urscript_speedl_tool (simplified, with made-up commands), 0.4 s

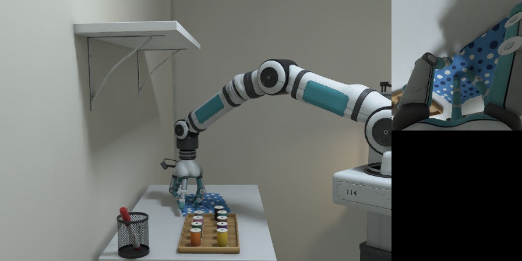R -32 438 1608, 0 100 0, 99 0 12, 39, tips 0 -28 147, 113 -36 129, 16 23 147, -16 22 146, -110 -36 132. Camera 1410, 0 12 99, 100 2 0

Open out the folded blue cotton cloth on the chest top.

speedl(in_tool([-0.010, 0.005, 0.018, 0.00, 0.00, 0.00]), a=5)
rq_move(191)
set_thumb([0.000, 0.000, 0.000])
set_index([0.000, 0.000, 0.000])
set_middle([0.000, 0.000, 0.000])
set_ring([0.000, 0.000, 0.000])
set_little([0.000, 0.000, 0.000])
